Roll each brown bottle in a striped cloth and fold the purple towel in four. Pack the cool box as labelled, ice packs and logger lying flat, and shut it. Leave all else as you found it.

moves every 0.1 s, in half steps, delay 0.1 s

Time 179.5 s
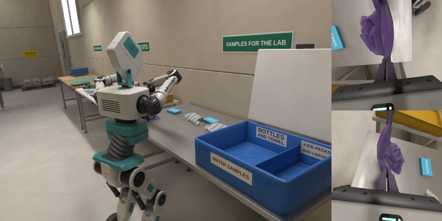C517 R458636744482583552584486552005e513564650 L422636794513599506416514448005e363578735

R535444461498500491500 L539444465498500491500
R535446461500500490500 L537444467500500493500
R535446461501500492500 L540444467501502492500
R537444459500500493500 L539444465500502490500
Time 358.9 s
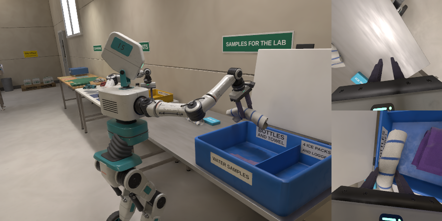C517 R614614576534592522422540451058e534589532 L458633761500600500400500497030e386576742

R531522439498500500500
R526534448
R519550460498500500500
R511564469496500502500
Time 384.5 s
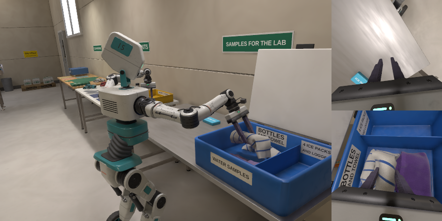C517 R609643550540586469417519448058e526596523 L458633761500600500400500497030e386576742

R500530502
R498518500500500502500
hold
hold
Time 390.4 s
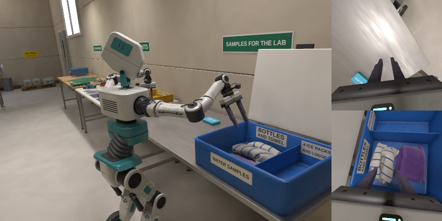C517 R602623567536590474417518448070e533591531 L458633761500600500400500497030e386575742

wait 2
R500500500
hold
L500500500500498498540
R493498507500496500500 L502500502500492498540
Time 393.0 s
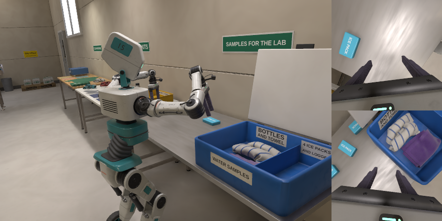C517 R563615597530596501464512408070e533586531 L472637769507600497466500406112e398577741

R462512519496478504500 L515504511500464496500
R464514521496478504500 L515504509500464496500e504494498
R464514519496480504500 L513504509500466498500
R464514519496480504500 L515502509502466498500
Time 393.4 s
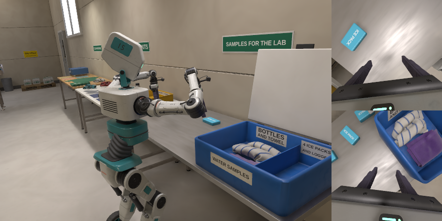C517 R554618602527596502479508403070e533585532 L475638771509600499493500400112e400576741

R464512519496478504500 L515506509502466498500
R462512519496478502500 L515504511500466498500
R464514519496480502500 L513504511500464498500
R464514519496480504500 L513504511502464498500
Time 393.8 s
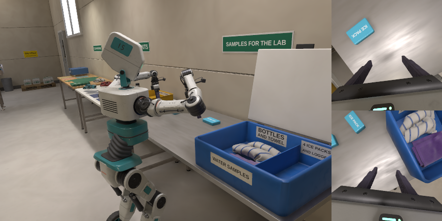C517 R546620606524597504494505400070e535583534 L478639773511599502519500402112e403576741

R464512519496478502500 L513504511502466498500
R464512519496478502500 L515504509502466498500
R464512519496480502500 L515504509502466498500
R469510515498484502500 L511504509502472498500
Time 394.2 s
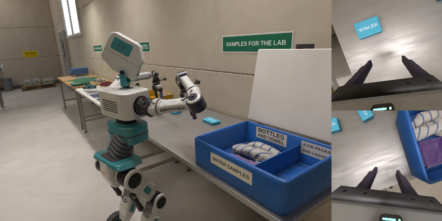C517 R538623610522597504511502401070e536580537 L481640775511599506545500411112e405576740

R477508512498488502500e503486508 L507502507500480498500
R487506507498492502500e501488506 L504500504500488498500
R492502505 L504500502500492500500
R496502502500498500500
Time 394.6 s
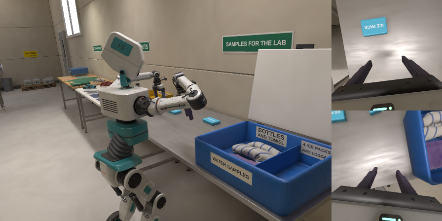C517 R533625613521598504520500402070e537577540 L483640777511599508559500419112e407576740

R500500500
hold
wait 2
L498500500
B500500499
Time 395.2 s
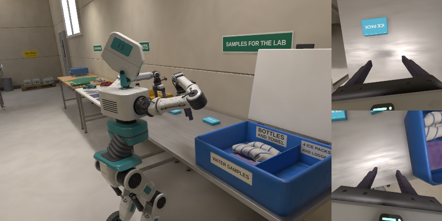C517 R533625613521598504521500402070e537577540 L483640777511599508560500420112e408576739

R500500498 L496500502 B500500497
R500500496 B500500496
R500500496500502500500 L496500502500498500500 B500500496
L492500503 B500500495
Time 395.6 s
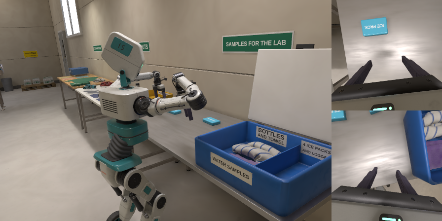C517 R533625612521598504520500402070e536577538 L484640777511599508560500420112e408576740

R500500498 L488500503500498500500 B500500494
R500500496 L488500505 B500500492
R500500496 L486500505500498500500 B500500491
R502500496 L485500506500496500500 B500500491
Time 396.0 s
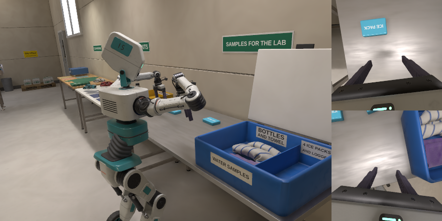C517 R532625609521598503518500402070e535578536 L485640776511599508559500420112e409576741

R502500498500502500500 L481500506 B500500490
R500500498 L479500509500496500500 B500500489
R499500496 L477500509500496500500 B500500488
L475500510500496500500 B500500488
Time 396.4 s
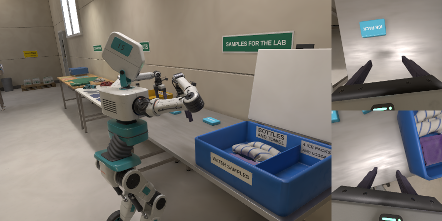C517 R532625605521598503514500401070e532578532 L486640776511599508559500419112e409576742

R499500496 L473500508500494500500 B500500487
L471500509500494500500 B500500486
R499500496500502500500 L469500511500496500500 B500500484
R499500496 L468500512500496500500 B500500484
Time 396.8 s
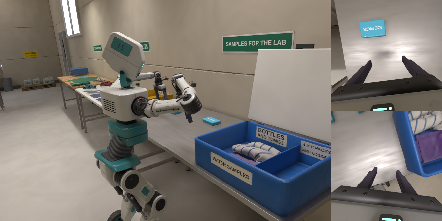C517 R532625600521598502510500400070e528579527 L486640776511599508559500419112e408576744

L466500513500494500500 B500500483
R500500498 L463500516500492500500 B500500483
R500500498 L462500515500492500500e468494503 B500500482
R500500498 L460500514500494500500 B500500481
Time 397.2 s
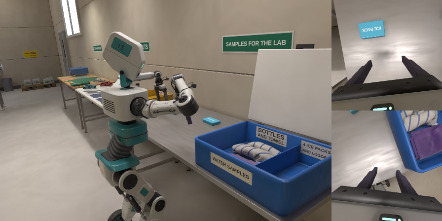C517 R531625594521598501504500400070e523579521 L487640775512599508558500419112e408577746

R499500496500502500500 L460500514500494500500 B500500480
L457500516501492502500 B500500480
R499500498 L455500517501492502500 B500500479
L455500518500492500500 B500500479
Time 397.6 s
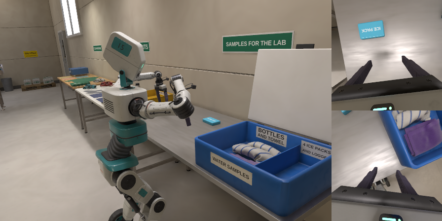C517 R529625587521598499497500400070e517580515 L488640775511599508558500419112e408576747

R499500498 L454500519500492500500 B500500478
L451500519498492501500 B500500478
R499500498 L449500518498490501500 B500500478
L449500519500490500500 B500500477
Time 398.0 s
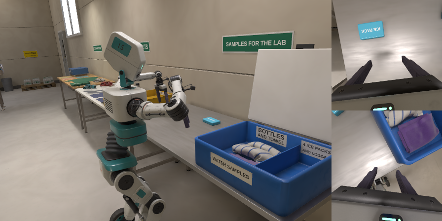C517 R527625579521598498490500400070e510580509 L488640775511599508557500418112e408578749

R499500498 L448500521500492500500 B500500476
L448500520501492502500 B500500476
R499500498500502500500 L447500519501490502500 B500500476
L446500521500490500500 B500500476
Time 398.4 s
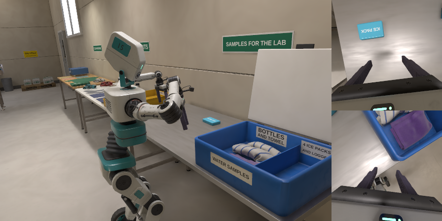C517 R524625572521598497483500401070e502580502 L489640775511599508557500418112e408580751

L443500521500490500500 B500500476
L446500521500490500500 B500500475
L446500522500490500500 B500500475
L445500521498490501500 B500500475
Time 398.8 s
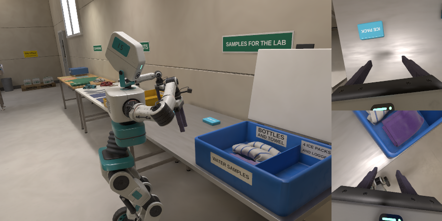C517 R520625564520598495475500403070e493581497 L489640775512599508558500418112e408584752

L443500522498490501500 B500500475
L443500521500490500500 B500500475
L443500522501490502500 B500500475
L443500523501490502500 B500500475
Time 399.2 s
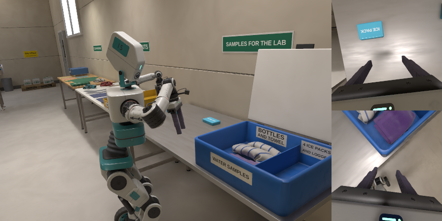C517 R516625557520598493467500405070e484581491 L489640775512599508557499418112e409588753

L444500521500490500500 B500500475
L444502521500490500500 B500500476
L444500522500490500500 B500500476
L446500522500490500500 B500500476
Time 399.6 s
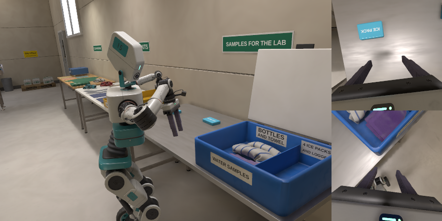C517 R511625550519598492460500408070e474581487 L489640775512599508558500418112e410594753

L445500521500490503500e468530490 B500500476
L444500521500490503500 B500500476
L446500520500490500500 B500500476
L445502520500490500500 B500500477
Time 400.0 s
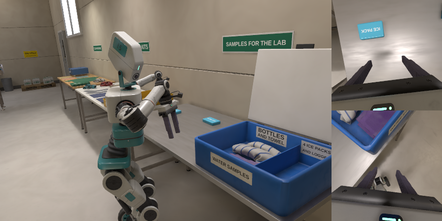C517 R506625543519598490454500411070e465581484 L488640775511599508558500418112e413600752

L446502521500492500500 B500500477
R501500501 L447500520499492501500 B500500478
L449500520501490501500 B500500478
R501500501500498500500 L448500519501490501500e474526489 B500500479
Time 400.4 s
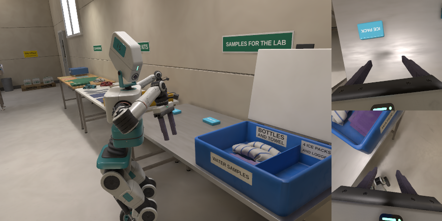C517 R501625538518598489448500415070e456580481 L488640775512599508557499418112e415606751

R501500501 L450500519500492500500 B500500479
L453500517499492501500 B500500480
R502500501 L453502517499490502500 B500500481
R503500503 L455502517500490500500e467504490 B500500481
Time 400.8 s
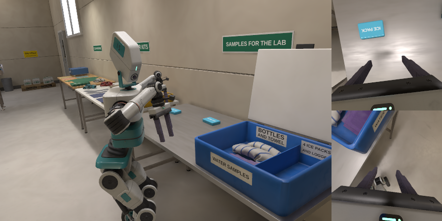C517 R496625533517598488443500418070e447580479 L487640775511599508558500418112e418611749

L455500517500492500500e466500491 B500500481
L456498516502494501500e471498492 B500500482
R502500501 L458500515502494501500e472502491 B500500484
R503500502500498500500 L459500514500492500500e474504491 B500500484
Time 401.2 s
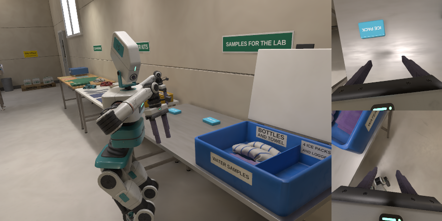C517 R492625529517598487438500421070e440580478 L487640775512599508558500419112e418611747

L462500514500492500500e476502492 B500500485
R502500501 L465500514500494500500e474502491 B500500486
L466500513500494500500 B500500486
R502500501 L467500514499494502500 B500500487
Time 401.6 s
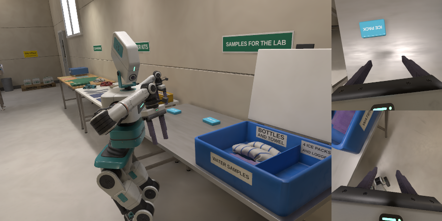C517 R488625526516598487436500424070e434579477 L486640776512599508559500419112e418612745

R503500502 L468500512500494500500 B500500488
R503500502 L469500511500494500500 B500500489
R502500501500498500500 L473500509 B500500490
R502500501 L475500510502496501500 B500500491
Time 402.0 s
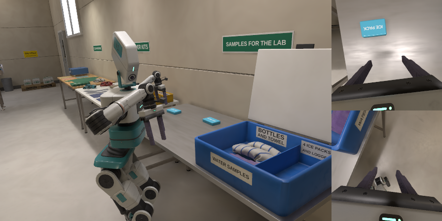C517 R486625524516598486433500426070e429579477 L485640776512599508560500420112e419613744

R503500502 L476502509502496501500 B500500492
R503500502 L479500508500496500500 B500500492
R503500502 L481500508500496500500 B500500493
R503500502500498500500 L484500507500496500500 B500500495
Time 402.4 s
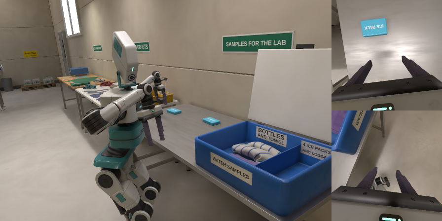C517 R484625523515598486431500427070e426578477 L484640777511599509560500420112e419613743

R503500502 L485500505 B500500496
L485500505499498502500 B500500497
R502500501 L489500503 B500500497
R503500502 L492500502500498500500
